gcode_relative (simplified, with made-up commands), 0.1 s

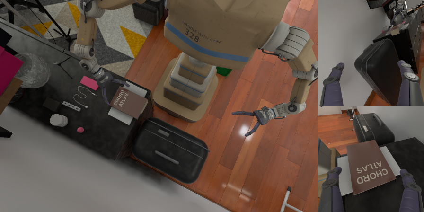R 421 -333 812, 25 69 -68, 94 -35 -1, 126, tips 0 -79 144, 0 79 144. L 261 370 811, 70 -70 -12, -67 -60 -44, 126, tips 0 75 146, 0 -74 147. Camera 569 20 1858, -18 -10 -98, -45 89 -1

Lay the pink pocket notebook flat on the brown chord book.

T1 G91 G1 X-1.5 Y-12.7 Z-0.1 A0.0 B0.4 C-4.0 S123.5
T1 M100 (thumb) 0.0 8.5 4.4
T1 M100 (index) 0.0 -12.3 4.8
